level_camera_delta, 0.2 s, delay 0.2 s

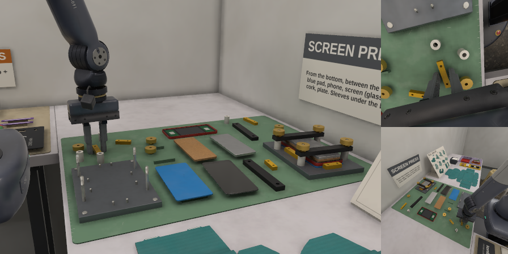R -228 307 773, 0 100 0, -89 0 -45, 22. Base. Camera 320, 0 31 95, 100 -1 0

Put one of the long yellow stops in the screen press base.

R501499500500500500488 B500500500
